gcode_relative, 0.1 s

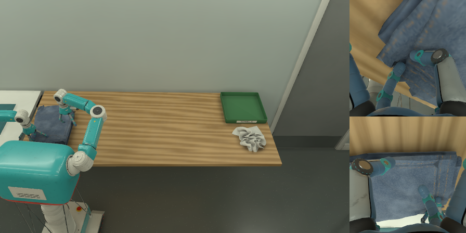R 461 -34 175, 0 -1 -100, -76 65 0, 50, tips 0 -32 123, 96 0 109, 0 32 123, -96 0 108. L 347 188 78, 1 -8 -100, 99 11 0, 14, tips 0 14 122, 96 0 108, 0 -14 123, -95 0 110. Base. Camera -882 -815 1643, 70 2 -71, 7 -100 4

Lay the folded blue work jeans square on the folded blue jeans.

T2 G91 G1 X0.2 Y0.6 Z-0.8 A0.0 B0.0 C0.0 S0.0
T2 M100 (thumb) 0.0 -2.3 -1.6
T2 M100 (index) -1.6 0.0 1.1
T2 M100 (middle) 0.0 3.1 -1.9
T2 M100 (ring) 2.3 0.0 1.9
